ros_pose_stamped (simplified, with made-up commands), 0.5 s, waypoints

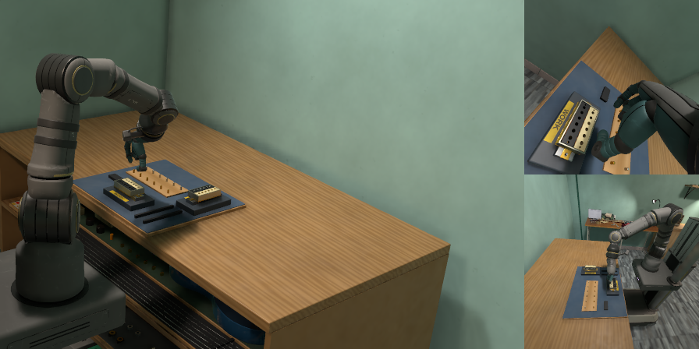R 412 232 90, 0 0 -100, 21 98 0, 27, tips 13 12 91, 13 67 92, 5 37 63. Base. Camera -618 -1243 843, 65 66 -38, 73 -67 10
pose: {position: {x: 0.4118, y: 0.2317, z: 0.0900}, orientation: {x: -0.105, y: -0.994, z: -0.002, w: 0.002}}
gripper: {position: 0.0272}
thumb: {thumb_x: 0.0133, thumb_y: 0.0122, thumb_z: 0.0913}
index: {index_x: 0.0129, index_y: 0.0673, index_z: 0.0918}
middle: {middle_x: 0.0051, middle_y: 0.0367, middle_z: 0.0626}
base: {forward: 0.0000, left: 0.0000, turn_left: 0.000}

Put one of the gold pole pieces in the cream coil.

pose: {position: {x: 0.4327, y: 0.2393, z: 0.0858}, orientation: {x: -0.221, y: -0.975, z: 0.000, w: 0.003}}
gripper: {position: 0.0065}
thumb: {thumb_x: 0.0148, thumb_y: 0.0244, thumb_z: 0.0907}
index: {index_x: 0.0143, index_y: 0.0518, index_z: 0.0919}
middle: {middle_x: 0.0051, middle_y: 0.0367, middle_z: 0.0627}
base: {forward: 0.0000, left: -0.0001, turn_left: 0.000}
